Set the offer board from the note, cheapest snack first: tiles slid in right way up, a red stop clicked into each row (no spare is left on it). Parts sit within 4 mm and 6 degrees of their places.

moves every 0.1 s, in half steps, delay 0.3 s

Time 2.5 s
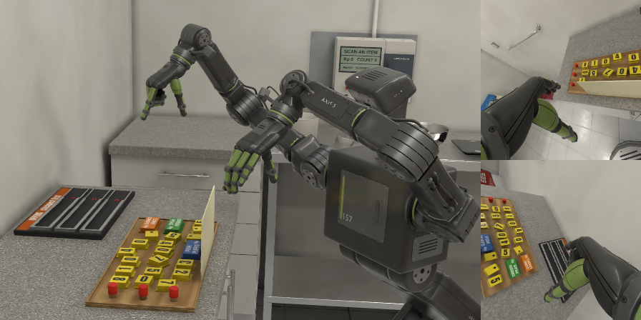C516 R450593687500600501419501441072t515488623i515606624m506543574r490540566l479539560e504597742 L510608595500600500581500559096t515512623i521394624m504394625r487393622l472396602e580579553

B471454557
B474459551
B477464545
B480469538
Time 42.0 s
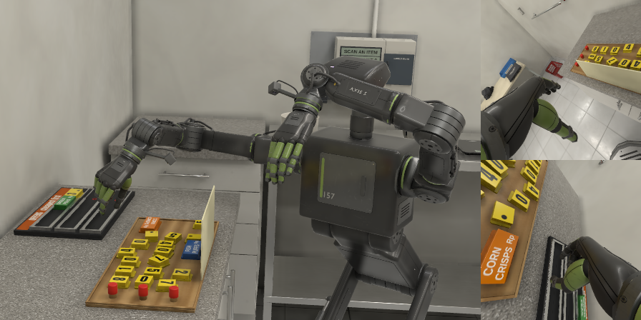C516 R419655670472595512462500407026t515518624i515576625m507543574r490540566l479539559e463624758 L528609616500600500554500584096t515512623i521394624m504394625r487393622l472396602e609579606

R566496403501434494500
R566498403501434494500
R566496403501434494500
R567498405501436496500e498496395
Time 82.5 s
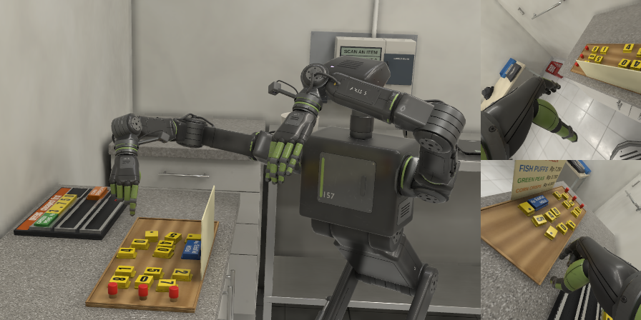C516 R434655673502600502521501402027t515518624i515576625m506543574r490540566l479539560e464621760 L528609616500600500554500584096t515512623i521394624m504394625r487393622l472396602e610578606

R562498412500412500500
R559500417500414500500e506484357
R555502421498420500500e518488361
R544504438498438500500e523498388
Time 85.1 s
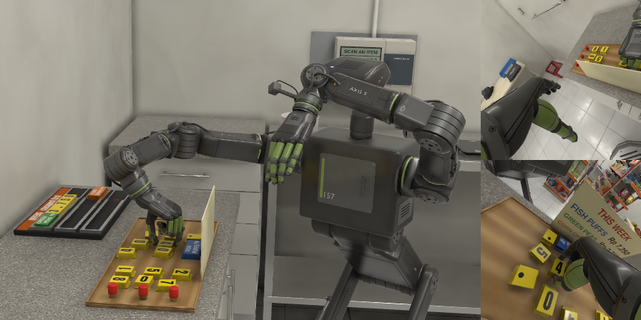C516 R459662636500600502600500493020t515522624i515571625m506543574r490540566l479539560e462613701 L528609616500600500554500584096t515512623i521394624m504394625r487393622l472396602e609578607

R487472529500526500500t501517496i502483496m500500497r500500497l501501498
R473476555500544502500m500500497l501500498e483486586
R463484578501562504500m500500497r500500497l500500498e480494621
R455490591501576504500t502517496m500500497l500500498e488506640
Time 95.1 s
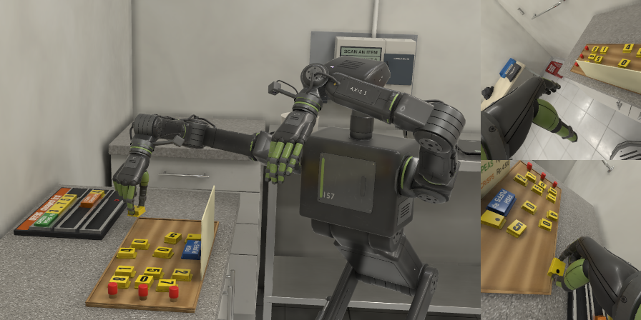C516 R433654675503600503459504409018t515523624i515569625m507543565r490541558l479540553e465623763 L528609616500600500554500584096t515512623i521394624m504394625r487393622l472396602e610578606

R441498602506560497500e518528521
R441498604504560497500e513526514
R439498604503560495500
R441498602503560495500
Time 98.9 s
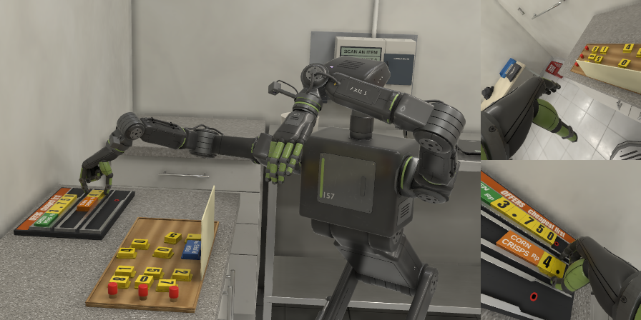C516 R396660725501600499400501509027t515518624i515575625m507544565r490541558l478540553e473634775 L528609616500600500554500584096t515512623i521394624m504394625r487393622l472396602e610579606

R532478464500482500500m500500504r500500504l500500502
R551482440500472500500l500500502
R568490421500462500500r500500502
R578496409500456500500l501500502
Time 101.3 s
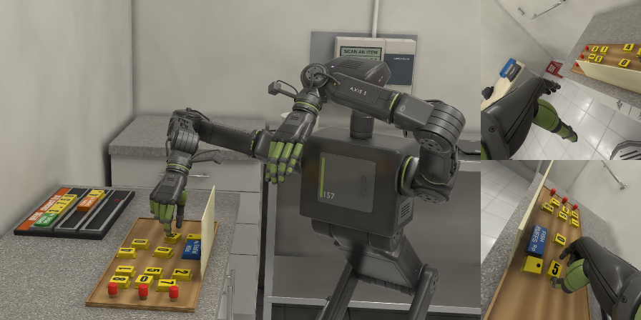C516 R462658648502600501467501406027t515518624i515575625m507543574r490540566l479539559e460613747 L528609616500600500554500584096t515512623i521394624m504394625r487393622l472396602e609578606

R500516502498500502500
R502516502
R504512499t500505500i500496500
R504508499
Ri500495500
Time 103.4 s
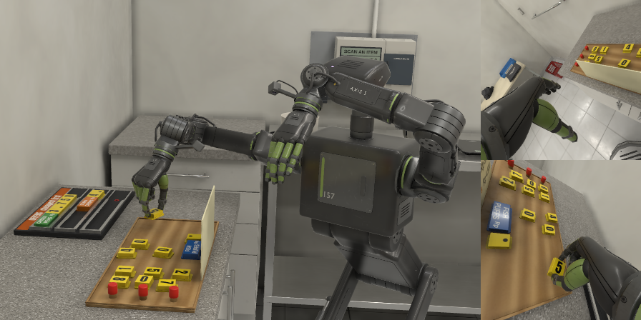C516 R447654668503600502441504420018t515524624i516569625m507544567r490540559l479540554e466623763 L528609616500600500554500584096t515512623i521394624m504394625r487393622l472396602e609578606

R423498605504544497500e518534523
R423498605504546497500t502517496r500501499l500501499e513524514
R423498605504546497500
R425498604503546495500
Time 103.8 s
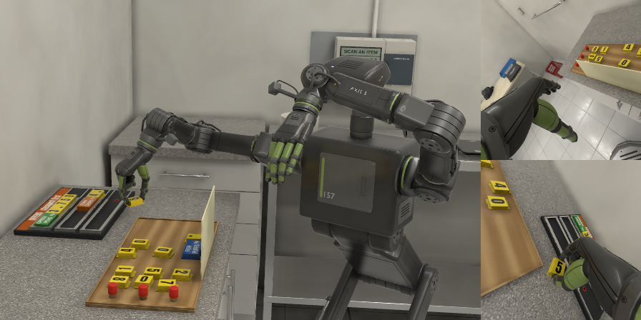C516 R428653694507600503414508449018t515524624i516569625m507544563r490542557l478541551e471631772 L528609616500600500554500584096t515512623i521394624m504394625r487393622l472396602e610578606

R426500602503544495500
R431502593504540497500
R446504572502532500500
R462506551502522500500
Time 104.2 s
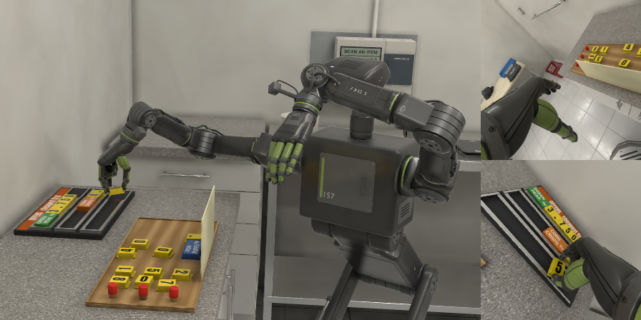C516 R413653714511599501403511477018t515524624i516569625m507545563r490542556l478542551e474634775 L528609616500600500554500584096t515512623i521394624m504394625r487393622l472396602e610579606

R480506528502512500500
R493506509
R498504500500502502500
R500502500
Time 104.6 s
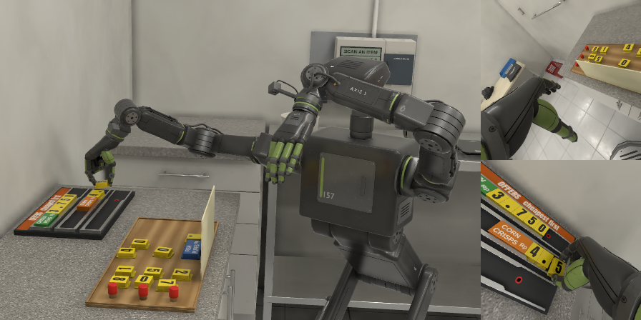C516 R398655734514599499401514506018t515524624i516569625m507545563r490542556l478542551e473633775 L528609616500600500554500584096t515512623i521394624m504394625r487393622l472396602e610579606

hold
hold
hold
R504502497502502500500
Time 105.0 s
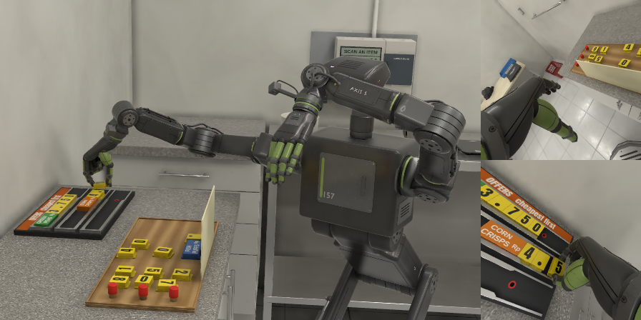C516 R397657735514599498401514508018t515524624i516569625m507545563r490542556l478542551e473633775 L528609616500600500554500584096t515512623i521394624m504394625r487393622l472396602e610579606

R502508498
R501508496
R501506496
R497502492
R494498489500500502500
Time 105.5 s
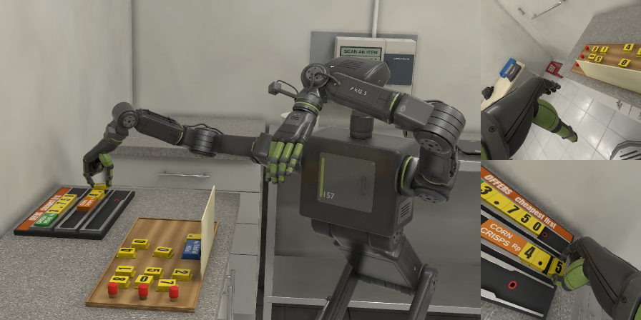C516 R397658735514599499401514509018t515524624i516569625m507545563r490542556l478542551e473633775 L528609616500600500554500584096t515512623i521394624m504394625r487393622l472396602e610579606

R501500482501500516500e505518503
R508502474503500528500e517528517
R506500466501500520500
R504498463t502514497i501488497
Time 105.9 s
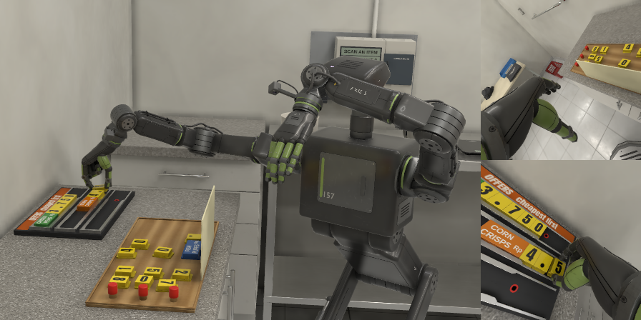C516 R396659734513599499401513509018t515523624i516568625m507545563r490542556l478542551e473632774 L528608616500600500554500584096t515512623i521394624m504394625r487393622l472396602e610579606

R503498469t501505499i500496499
R503498481t500499500i500501500
R503496491t500497500i501503500
Rt500495500i501504500
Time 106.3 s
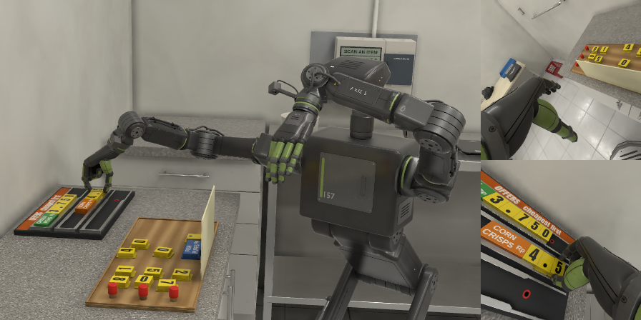C516 R397660727500600500400500509019t515523624i516568625m507545563r490542556l478542551e474635775 L528608616500600500554500584096t515512623i521394624m504394625r487393622l472396602e610579606

Ri500503500
Ri500503500m500499503r500499502l500499501
R502496500500500502500i499502500m500500506r500497503l501497503
R502492500m500499507r500499506l500499504
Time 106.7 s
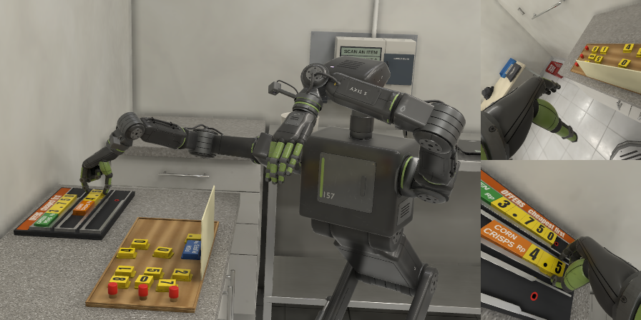C516 R397660724500600500400500509023t515520624i516572625m507545563r490542556l478542551e473633774 L528609616500600500554500584096t515512623i521394624m504394625r487393622l472396602e610579606

R502488500m499500506r500499504l500499503
R505480493500494500500m499500505r500500503l501499506
R513476481500486500500r500500502
R526478461502468500500m500500502r500500502
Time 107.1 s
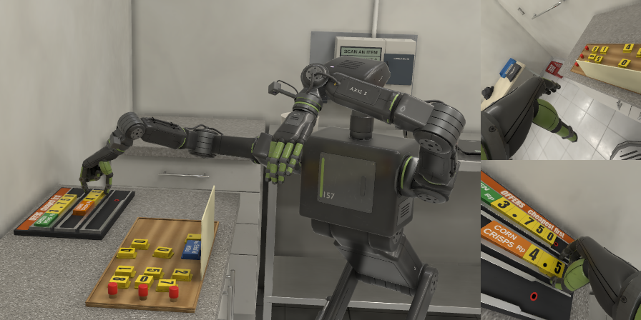C516 R397659724500600500400500509027t515517624i515575625m507544569r490540559l478540553e473634775 L528609616500600500554500584096t515512623i521394624m504394625r487393622l472396602e610579606

R538484439504448499500r500500502
R551490420504432501500r500500502
R559494407505420503500r500500502
R564498402505416503500
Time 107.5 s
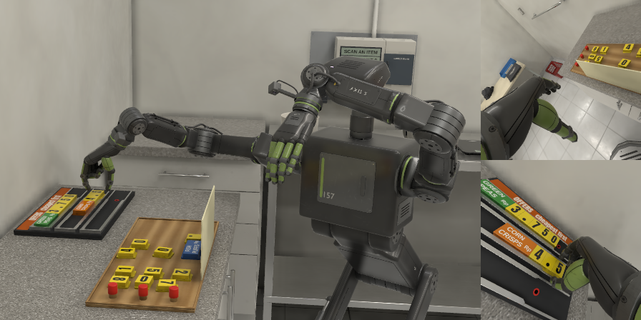C516 R399655720500600501400500497027t515517624i515575625m506544573r490540563l479539559e473633774 L528609616500600500554500584096t515512623i521394624m504394625r487393622l472396602e610579606

R564498402502416502500
R564498402502414502500
R564498402503414504500
R564498404501414506500
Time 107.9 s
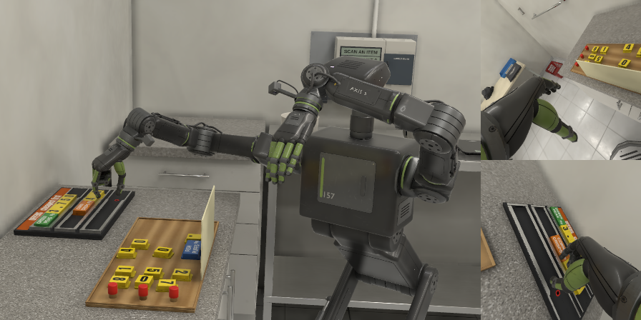C516 R411655701497600505418500443027t515517624i515575625m506544574r490540566l479539559e472631773 L528609616500600500554500584096t515512623i521394624m504394625r487393622l472396602e610579606

R564498404499414504500
R564498404499414504500e473454440
R562498404499416504500e474448429
R561496404497416505500
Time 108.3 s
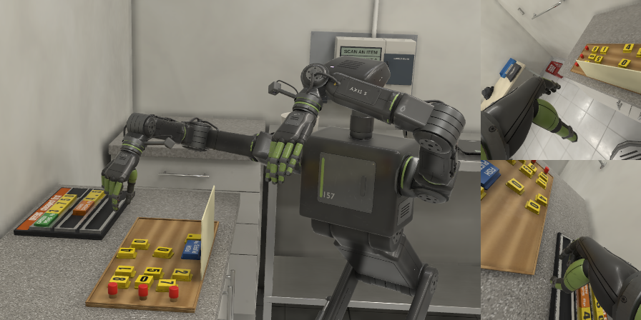C516 R425655679492600504470501405027t515517624i515575625m506544574r490540566l479539559e467625766 L528609616500600500554500584096t515512623i521394624m504394625r487393622l472396602e610579606

R561500406497414505500
R561498406497414505500
R559498407495416505500
R557500409494418503500e498486372
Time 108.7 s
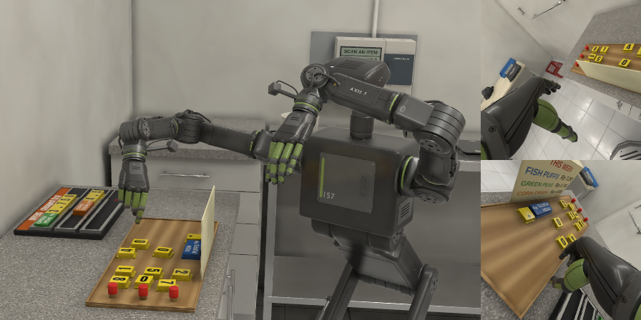C516 R439655658489599497534501406027t515517624i515575625m506544574r490540566l479539559e461615750 L528609616500600500554500584096t515512623i521394624m504394625r487393622l472396602e609579606

R553504418494424503500e509490375
R541504434494440503500
R531506454496458501500
R516506477498478500500
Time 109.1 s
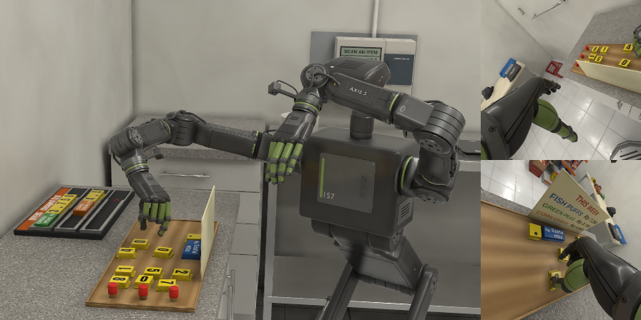C516 R451656637492599487584500445027t515517624i515575625m506544574r490540566l479539559e458610723 L528609616500600500554500584096t515512623i521394624m504394625r487393622l472396602e609578606

R507506493500492500500
R502504502
hold
hold
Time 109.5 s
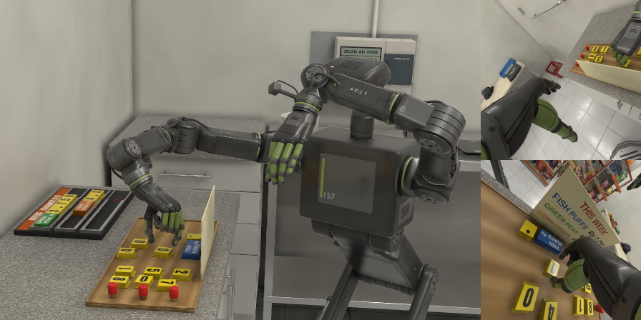C516 R458658626497598483597499476027t515517624i515575625m506544574r490540566l479539559e461611706 L528609616500600500554500584096t515512623i521394624m504394625r487393622l472396602e609578606

R504498499
hold
hold
hold
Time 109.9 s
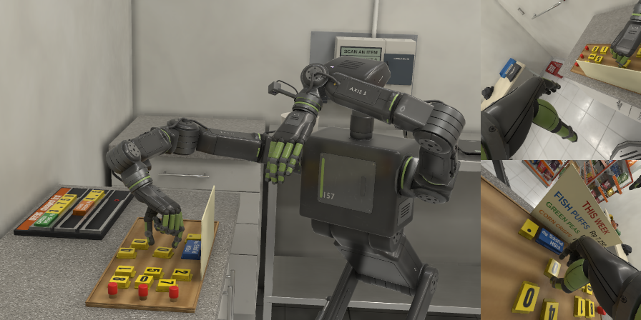C516 R458659626497598483597499477027t515517624i515575625m506544574r490540566l479539559e461611705 L528609616500600500554500584096t515512623i521394624m504394625r487393622l472396602e609578606

R504506501498500502500
R504514501499500504500
R504516501
R502514502t500505500i500495500
R502508500
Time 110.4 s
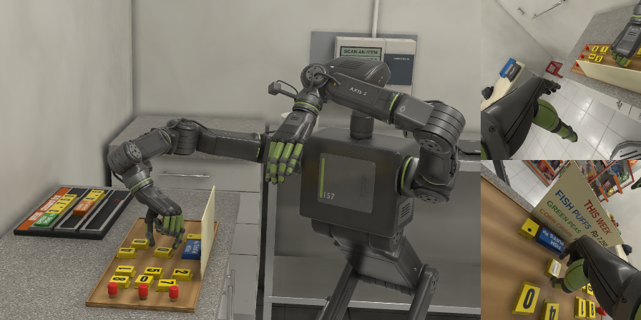C516 R459660626496598482597500477027t515517624i515575625m506544574r490540566l479539559e461612706 L528609616500600500554500584096t515512623i521394624m504394625r487393622l472396602e609578606

Rt500505500i500495500
Rt500504500i500495500
Rt500499500i500498500
R502492502t500505499i500494499
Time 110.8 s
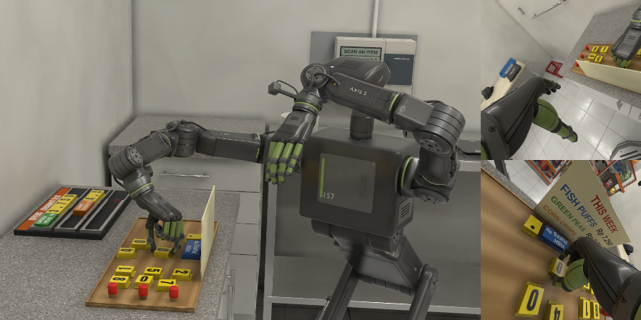C516 R459663626495598482597500477021t515521624i515572625m506544574r490540566l479539559e461613706 L528609616500600500554500584096t515512623i521394624m504394625r487393622l472396602e609578606

R502486502t501512497i501488497m500500497r500500497l500500498
R502480502t501518496i502484496l501500497
R501474504500504500500m500500497r500500497
R496470515500512500500t501517496i502483495m500500497r500500497l501501497
R489472530500522502500m500500497r500500497e494480548
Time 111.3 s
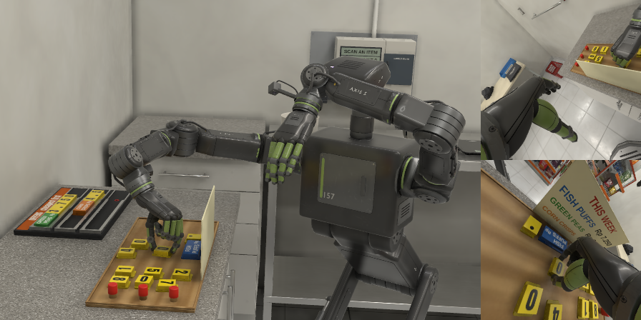C516 R459662626495598482597500477019t515523624i515569625m506544573r490540565l479539559e461613706 L528609616500600500554500584096t515512623i521394624m504394625r487393622l472396602e609578606

R475478555501542504500m500500497r500500497l500500498
R463482578500560502500m500500497r500501497l500500498
R455490593500572502500
R452494600503578504500m500500497r500501498l500501498
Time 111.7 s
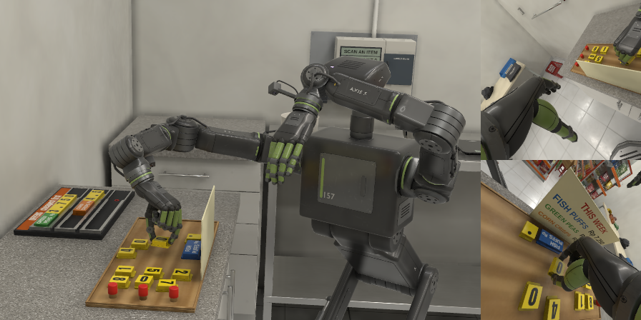C516 R457656629493598483595501468018t515523624i515569625m506544569r490540561l479539555e460610712 L528609616500600500554500584096t515512623i521394624m504394625r487393622l472396602e609578606

R450496600505580503500
R448496598504582501500
R448498598504582501500m500501498r499501499l500501499
R446498599504582501500
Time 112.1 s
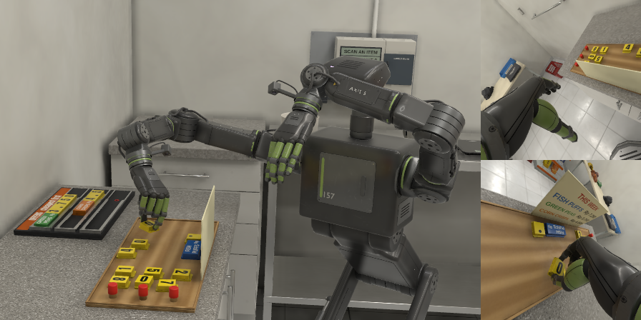C516 R446654649483598490566504425018t515523624i515569625m506544565r490541558l479540553e459612740 L528609616500600500554500584096t515512623i521394624m504394625r487393622l472396602e609578606

R444496599504582501500
R442496601504582499500r500501499l500501499
R442496601506582499500
R442498601506584499500
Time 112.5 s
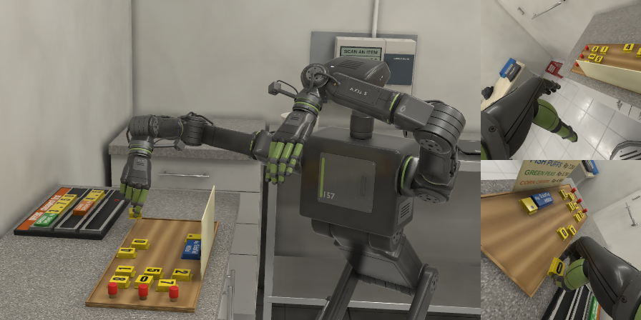C516 R434654671480598505510507401018t515523624i515569625m506545563r490542557l478541552e465621761 L528609616500600500554500584096t515512623i521394624m504394625r487393622l472396602e609579606

R441498602506582497500e511524518 Le500500500
R441496602506582497500e508520509
R439496602506582497500
R439498604506582497500
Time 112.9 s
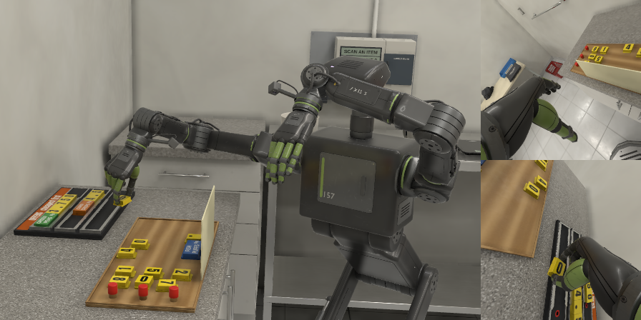C516 R421654694488598518449509414018t515523624i515569625m506545563r490542556l478542551e470628770 L528609616500600500554500584096t515512623i521394624m504394625r487393622l472396602e610579606

R442500601504580497500
R447500594504574497500
R458504574504558497500
R472506551504540497500
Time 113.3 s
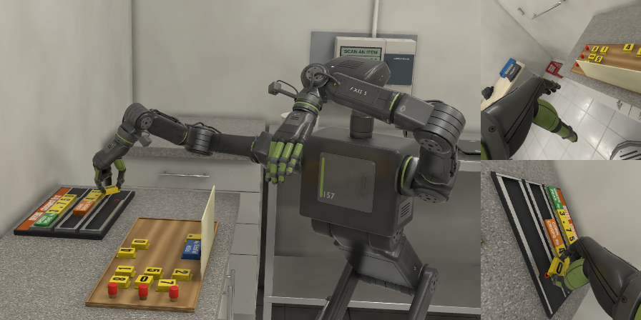C516 R407654717503597523409512460018t515523624i515569625m506545563r490542556l478542551e471631772 L528609616500600500554500584096t515512623i521394624m504394625r487393622l472396602e610578606

R485506529502522500500
R496504511502508500500
R500504502
R502502500
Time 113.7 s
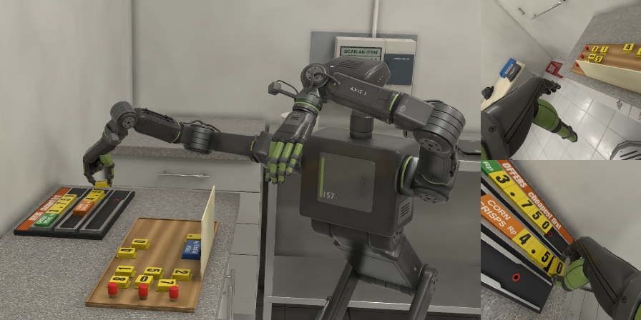C516 R399655732514597520401514501018t515523624i515569625m506545563r490542556l478542551e470629770 L528609616500600500554500584096t515512623i521394624m504394625r487393622l472396602e610579606

R502500500
hold
hold
R502506498498502502500
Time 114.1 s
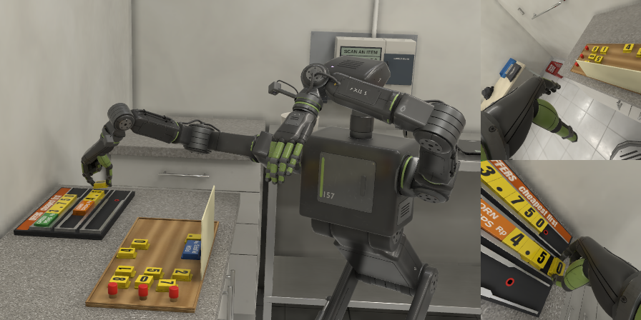C516 R397656735516597520401514508018t515523624i515569625m506545563r490542556l478542551e470629770 L528609616500600500554500584096t515512623i521394624m504394625r487393622l472396602e610579606

R502512498
R502510498t500517496r500501500
R501504494
R499500492
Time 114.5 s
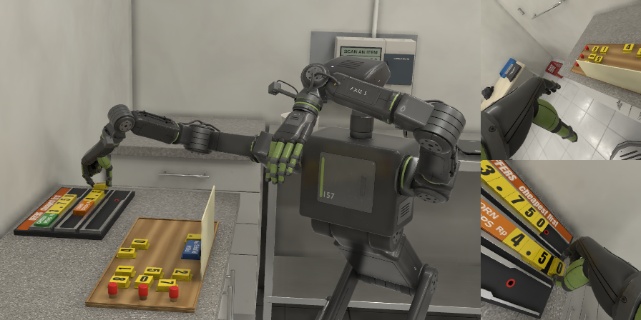C516 R397657735515597520401514508018t515523624i515569625m506545563r490542556l478542551e470629771 L528609616500600500554500584096t515512623i521394624m504394625r487393622l472396602e610578606

R496498489500500502500
R499500482501500516500
R506502477501500528500
R507502468501500520500
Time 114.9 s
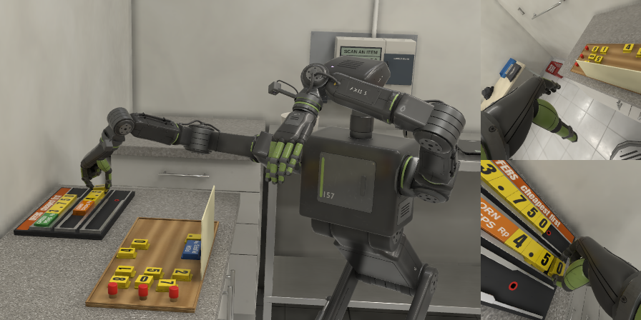C516 R397659734515597519401513508018t514523624i515569625m506545563r490543556l478542551e470629770 L528609616500600500554500584096t515512623i521394624m504394625r487393622l472396602e610578606

R504500463t501514497i502488497
R503498469t501504499i501496499
R503498481t501499500i500501500
R503498491t501496500i500503500
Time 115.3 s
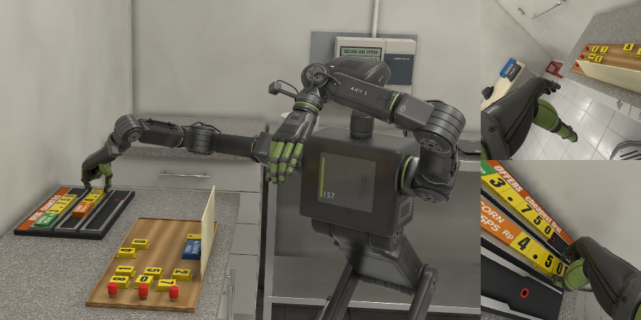C516 R397660729502598520400500508019t514523624i515568625m506545563r490543556l478542551e471630772 L528608616500600500554500584096t515512623i521394624m504394625r487393622l472396602e610578606

Rt500495500i500504500
hold
Ri500503500
hold
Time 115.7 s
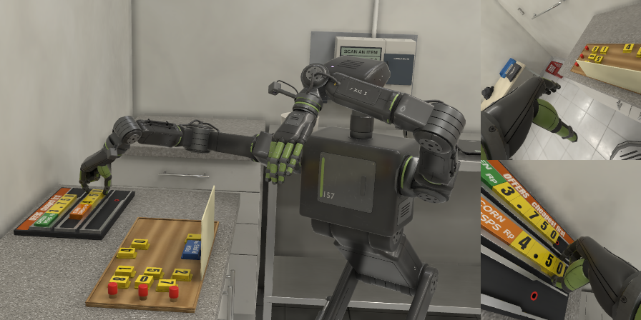C516 R397660724502598520400500508023t514520624i514571625m506545563r490543556l478542551e469628770 L528609616500600500554500584096t515512623i521394624m504394625r487393622l472396602e610578606

R502492500
R502486500i500501500m500499503r500498502l500499502
R505478493m500499506r500497504l500499503
R513474481t501501500i501501500m500500507r500498507l501498506
R525478455m500500506l501499504
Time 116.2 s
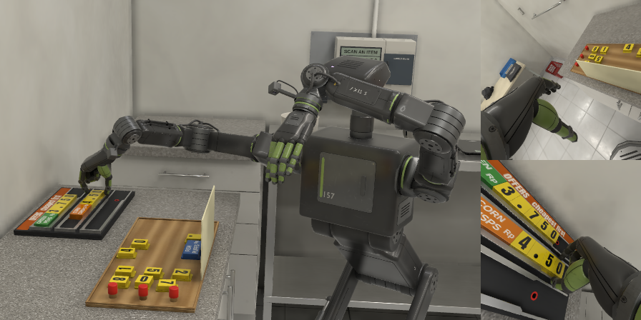C516 R397660724502598520400500508027t514517624i515574625m506545563r490543556l478542551e469628769 L528609616500600500554500584096t515512623i521394624m504394625r487393622l472396602e610578606

R535484433m500500505r500499503l500500503
R547490411500498500500m500500504r500500502l500500502
R555494395r500500502
R558496390r500500502e478452441
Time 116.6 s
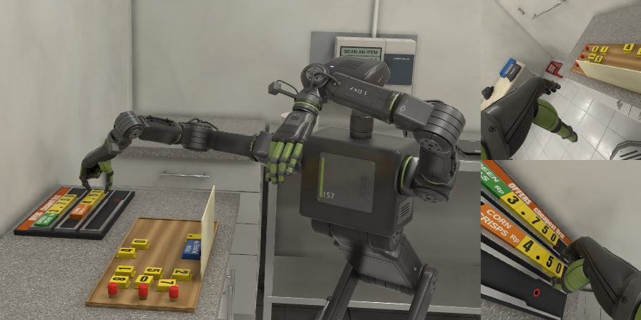C516 R398656721502598520400500509027t514517624i515575625m506544569r490540562l478540555e468626767 L528609616500600500554500584096t515512623i521394624m504394625r487393622l472396602e610578606

R558498388r500500502l500500501
R558496390
R560498390
R558498390l501499501e491460410
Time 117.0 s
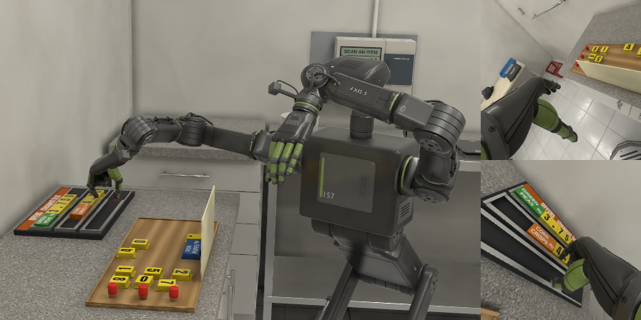C516 R410655697501598520400500507027t515518624i516575625m506544574r490540565l478540558e463618757 L528609616500600500554500584096t515512623i521394624m504394625r487393622l472396602e610578606

R558498390e497460401
R558496390
R558496390498498500500
R557500395
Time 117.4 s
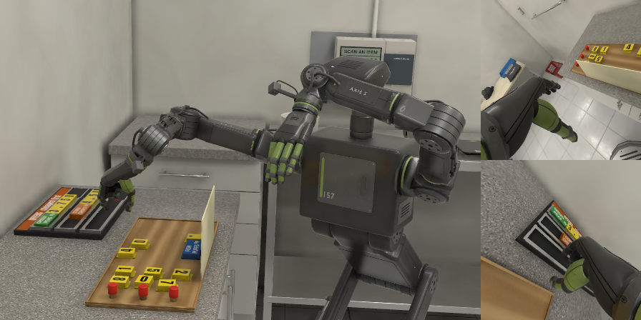C516 R423655673502598520400500508027t515518624i516575625m506544574r490540566l478540559e460608737 L528609616500600500554500584096t515512623i521394624m504394625r487393622l472396602e609579606

R552502404e520488403
R542504424e519494424
R530506448e515498447
R518506473
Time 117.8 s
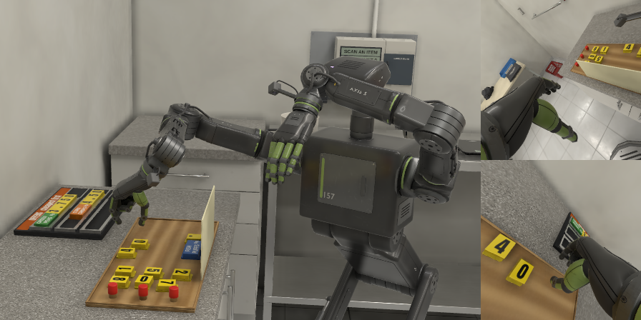C516 R435656648501598520400500507027t515518624i516575625m506544574r490540566l479539560e461603714 L528609616500600500554500584096t515512623i521394624m504394625r487393622l472396602e609578606

R508504490
R504504499
hold
R500500502
